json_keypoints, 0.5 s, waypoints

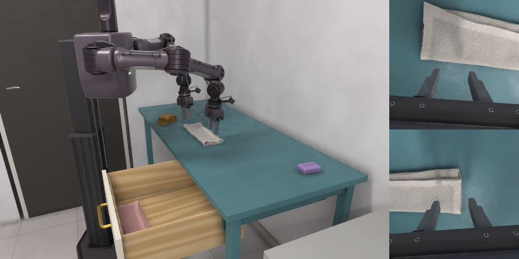R 508 35 899, -6 11 -99, 43 -89 -13, 50. L 364 215 901, 5 -11 -99, 49 -86 12, 50. Base. Camera 494 -1277 1383, -6 94 -35, 100 5 -3
{"right": {"points": [515.3, 21.5, 1018.2, 493.4, 66.2, 903.6, 523.3, 3.9, 894.7]}, "left": {"points": [357.2, 228.5, 1020.4, 381.1, 184.9, 905.7, 346.4, 245.2, 897.0]}, "base": [0.0, 0.0, 0.000]}

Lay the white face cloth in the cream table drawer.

{"right": {"points": [516.7, 28.6, 1017.9, 495.9, 74.5, 903.6, 524.9, 11.9, 894.3]}, "left": {"points": [385.6, 310.3, 1018.2, 406.7, 264.8, 903.7, 377.6, 327.9, 894.7]}, "base": [0.2, 0.1, 0.000]}
